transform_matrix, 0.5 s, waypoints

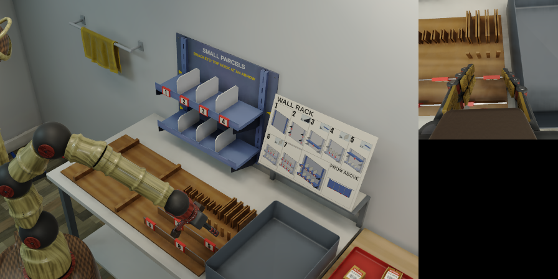R 583 -165 126, 49 23 -84, 41 -91 -1, 61. Camera 92 -1260 1425, 33 73 -60, 91 -41 1
matrix: 0.768 0.414 0.489 0.583 0.344 -0.910 0.231 -0.165 0.540 -0.009 -0.841 0.126; gripper: 0.061

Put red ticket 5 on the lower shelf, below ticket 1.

matrix: 0.770 0.411 0.488 0.575 0.346 -0.912 0.222 -0.179 0.536 -0.002 -0.844 0.086
